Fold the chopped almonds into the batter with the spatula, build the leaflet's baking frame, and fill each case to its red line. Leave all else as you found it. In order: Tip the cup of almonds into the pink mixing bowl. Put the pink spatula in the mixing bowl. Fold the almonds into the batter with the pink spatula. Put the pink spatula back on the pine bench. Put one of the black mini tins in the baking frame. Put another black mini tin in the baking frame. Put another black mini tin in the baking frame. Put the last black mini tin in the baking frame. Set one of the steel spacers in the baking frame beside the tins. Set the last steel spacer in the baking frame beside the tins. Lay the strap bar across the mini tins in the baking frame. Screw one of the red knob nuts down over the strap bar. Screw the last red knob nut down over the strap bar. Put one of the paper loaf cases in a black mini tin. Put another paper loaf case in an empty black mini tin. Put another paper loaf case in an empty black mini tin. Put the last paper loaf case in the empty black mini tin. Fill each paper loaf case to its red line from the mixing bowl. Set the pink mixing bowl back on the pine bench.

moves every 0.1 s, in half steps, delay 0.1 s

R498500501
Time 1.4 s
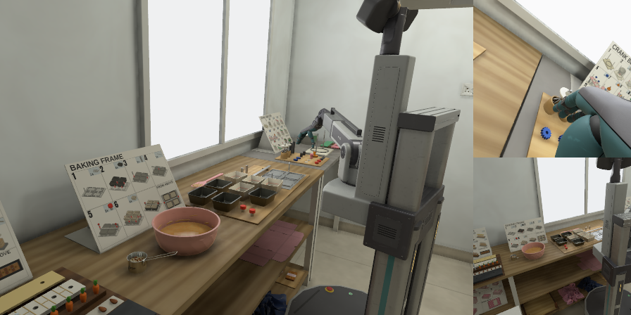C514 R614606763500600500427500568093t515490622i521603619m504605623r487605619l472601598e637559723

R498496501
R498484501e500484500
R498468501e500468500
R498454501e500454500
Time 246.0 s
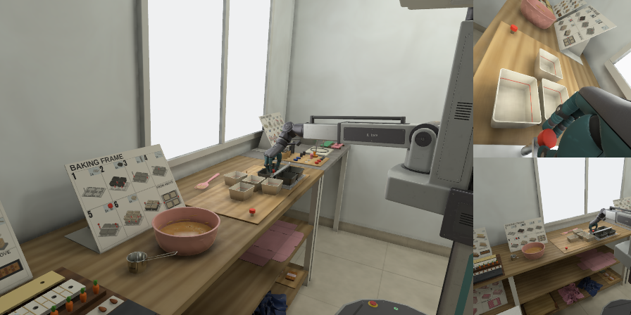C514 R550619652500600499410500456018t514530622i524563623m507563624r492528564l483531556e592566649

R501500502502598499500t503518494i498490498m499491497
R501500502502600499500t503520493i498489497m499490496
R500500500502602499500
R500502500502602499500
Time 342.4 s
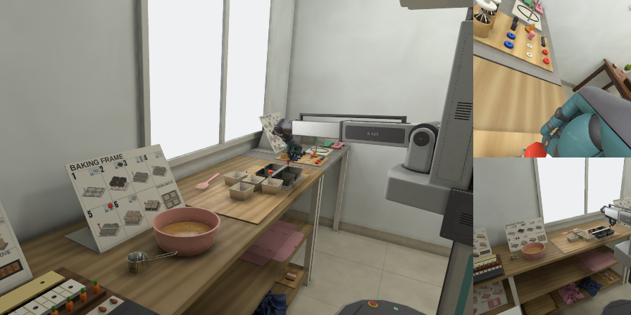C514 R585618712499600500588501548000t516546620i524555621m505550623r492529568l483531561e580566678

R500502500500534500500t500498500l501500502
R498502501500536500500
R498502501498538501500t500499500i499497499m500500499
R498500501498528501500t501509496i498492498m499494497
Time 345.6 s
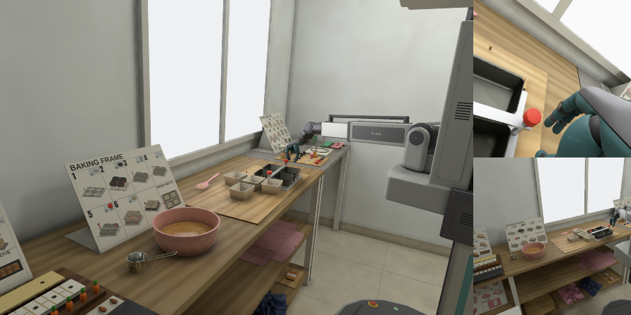C514 R585619712500600500426500567032t515524622i523571623m506571623r492531578l482532570e620566675

R499498503499394503500
R498500501499400503500
R498500501499420503500i501500500
R498500501498444501500i502501500
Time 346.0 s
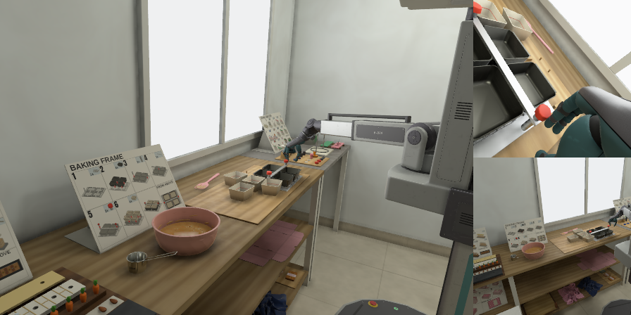C514 R585619713499600501401499490032t515524622i523570623m506571623r492531578l482532570e623566698

R498498501500472500500
hold
R500500500i501503500
Ri501504500
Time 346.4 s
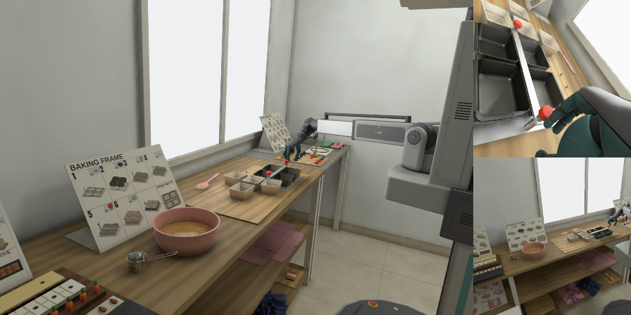C514 R585618713499600501404499472031t515524622i524569623m506571623r492531578l482532570e622566701

hold
Rt500502499i500503500m500499500
Rt500505499i499498500m500496500
Rt500506500m500495500
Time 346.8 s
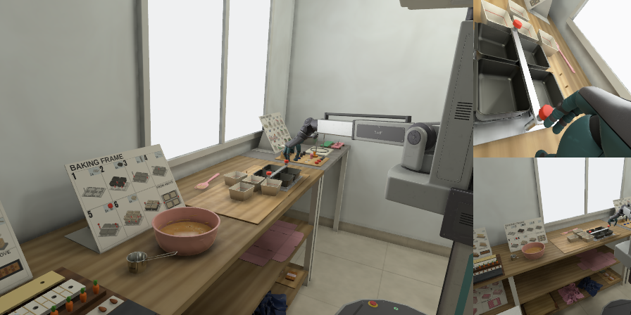C514 R585618713499600501404499472030t515525622i524569622m506570623r492531578l482532570e622566701

Rt500504500m500495500
Rt500504500i500498500m500495500
R500500500t500504500i500498500m500495500
Ri500498500m500495500
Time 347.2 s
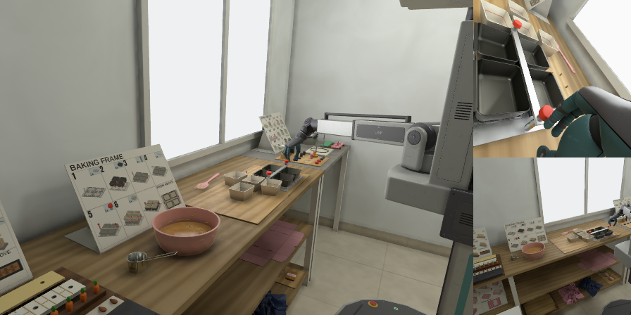C514 R585618713499600501404499472021t515530622i523567623m506565623r492531578l482532570e622566701

Rt500504500i500497500m500495500
Rt500504500m500495500
Rt500504500i500497500m500495500
Rt500504500i500497500m500495500
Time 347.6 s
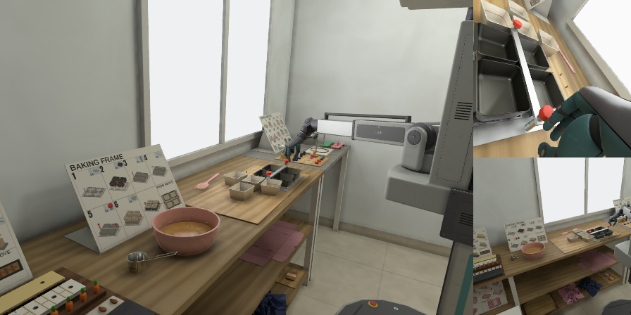C514 R585618712499600501404499472012t515535622i524564623m506559623r492531578l482532570e622566701

Rt499504500i500497500m500495500
Rt499504500i500497500m500496500
Rt500504500i500497499
Rt500504500i500496499
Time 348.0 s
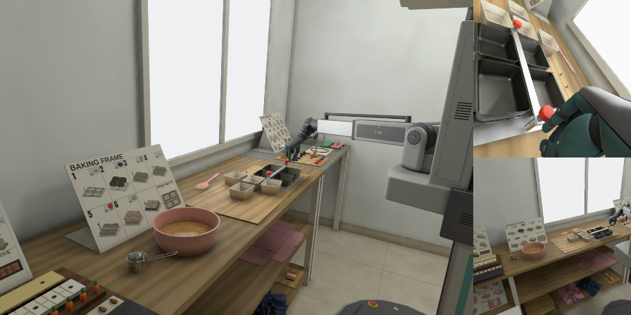C514 R585618712499600501404499472002t515540622i524560622m506552623r492531578l482532570e622566701

R500500500498510501500t500504500m500499500
R500500500497522499500i500501501
R500500500499538498500
R498500501500550500500i500501500
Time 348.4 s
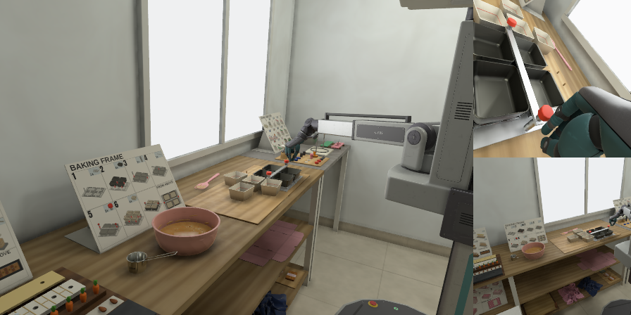C514 R585618712499600499401499483000t515543622i524558622m506552624r492531578l482532570e623566698

R500500500500556500500i500497499
R500500500500558500500i500498499
R500500500502558499500i500501500
R499500498502558499500i500503501
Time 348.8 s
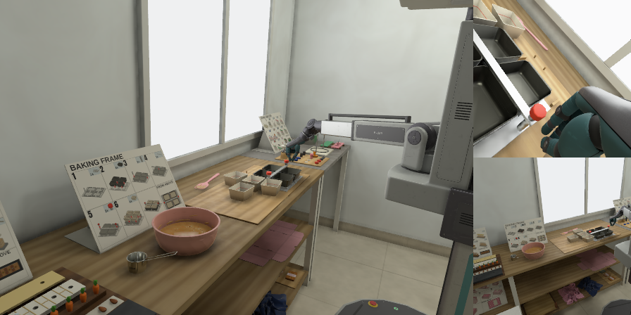C514 R585619712499600499403499525000t515543623i524557621m506553624r492531578l482532570e624566686

R497500499500558500500
R498500501500560500500
R498498501502558499500i500498499
R500498500502558499500i500496499
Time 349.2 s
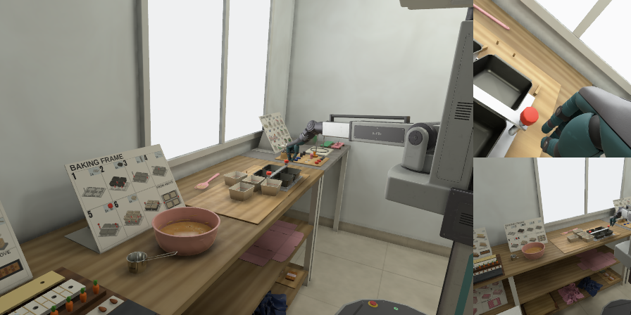C514 R585619712499600499419500559000t515543623i524560622m506552624r492531578l482532570e622566678

R497500499500558500500i500498499
R498500501500558500500i500502500
R498500501500558500500
R498500501501560497500i500503501
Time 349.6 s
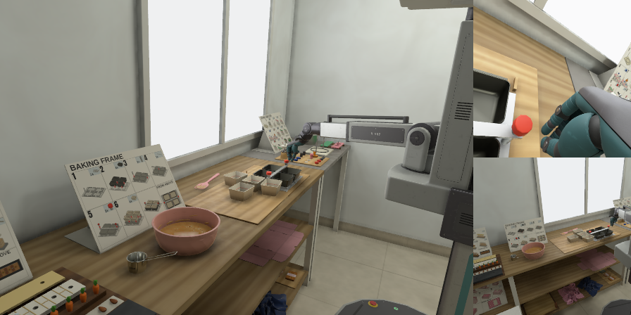C514 R585618712498600500456500590000t515543623i524558621m506552624r492531578l482532570e614566668

R498500501501560497500i500502501
R498500501499558498500
R500502500499558498500i500499500
R498500501499558498500i500497499
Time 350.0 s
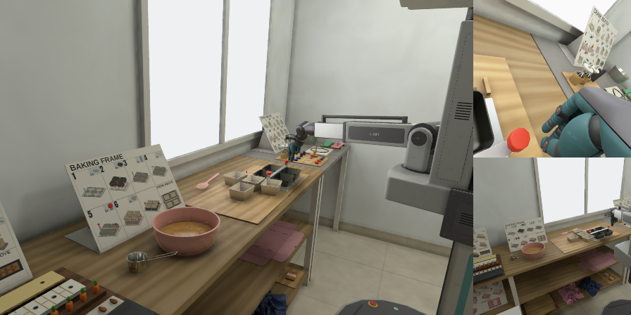C514 R585618712498600500498500600000t515543623i524561623m506552624r492531578l482532570e604566665

R498500501499558498500i500497499
R498500501499560498500
R499500503499560498500i500501500
R499500503499558498500
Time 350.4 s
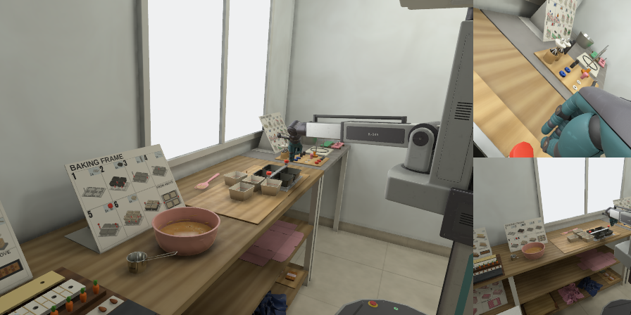C514 R584618712498600501541500591000t515543623i524558622m506552624r492531578l482532570e592566667

R501500502497558499500
R500500500497558499500i500501500
R498502501497558499500
R498502501497560499500t500506498i500503501m500496498
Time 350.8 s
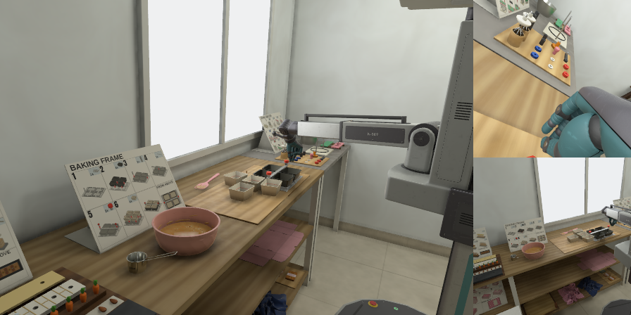C514 R584618712498600501575501566000t515543623i524559622m506552624r492531578l482532570e583566674

R499500503497560499500t502515493i499498500m499491496r500499496l501499498
R499500503497558499500t503522488i499493498m499488493l501499496
R499500503497552499500t501511494i499497499m499493496r500499496l502499496
R500502500497544499500t498499500i500503501m499498499r500499496l502500496
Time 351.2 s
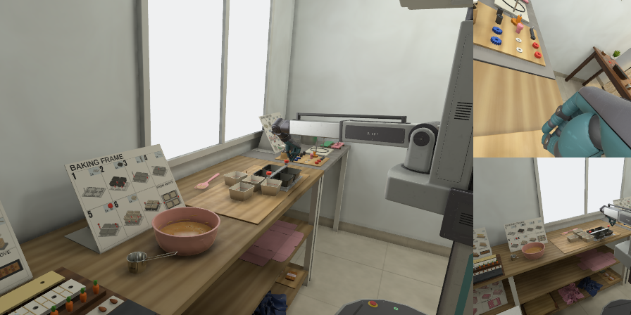C514 R584618712499600500596501529000t518549620i523559622m508550622r492531575l482531567e576566684

R500500500499530498500r500499496l501500496
R501500502r500499496
Rr500499496
R501500502498500501500t498501500r500500497
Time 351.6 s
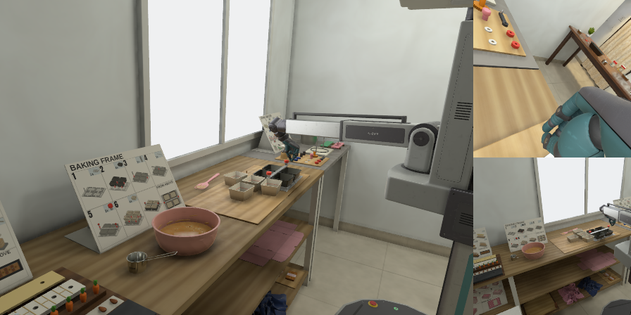C514 R584618712499600501599500511000t517547620i523562623m506550623r492530572l483531563e574566687

Rl500500501
hold
R500500500500496500500t499497500i500501500m500502500r499500500l500500502
R500500500500490500500t498487501i501505500m500511501r499501503l500500504
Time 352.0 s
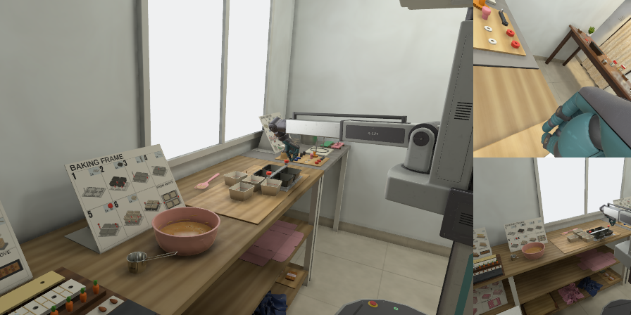C514 R584619712499600500599501511000t517547621i523562623m506550623r492530570l483531562e574566688

R500500500500462500500t498479501i501508500m500514500r500500505l500500505
R501500502501426502500t498480501i500508500m500517500r500500505l500501505
R502500499503402501500m500512500r500501503l500501504
R502500499502396499500i500502500r500501502
